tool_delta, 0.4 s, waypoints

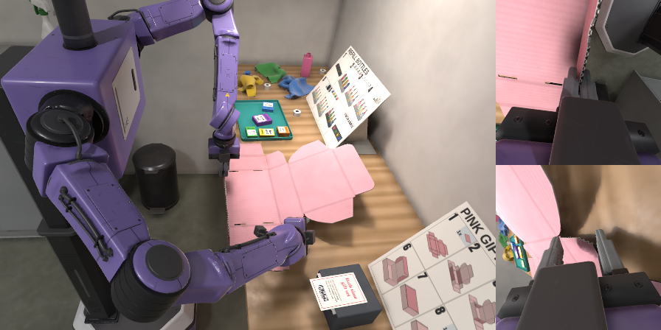R 211 736 563, 42 62 66, 8 71 -70, 50. L -29 732 789, 0 100 0, -99 0 -11, 7. Base. Camera 1632, 5 66 75, 100 -7 0

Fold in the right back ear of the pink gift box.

R479429494478470491499 L501499501500500501493 B500500500
